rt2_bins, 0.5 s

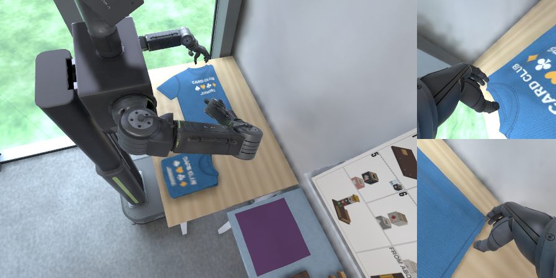R 458 -1 880, -2 0 -100, 99 12 -2, 49, tips 13 8 105, 18 70 105, 3 70 105, -11 70 103, -24 73 92. L 465 427 881, -2 0 -100, -100 -5 2, 49, tips 13 -8 104, 18 -70 105, 3 -70 105, -11 -71 103, -24 -72 92. Base. Camera 110 -511 1803, 22 42 -88, 94 -32 9

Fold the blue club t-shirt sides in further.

0 73 129 108 127 126 130 99 128 128 128 128 128 128 128 128 128 128 128 128 128 128 128 73 129 108 127 125 129 99 128 128 128 128 128 128 128 128 128 128 128 128 128 128 128 128 128 128
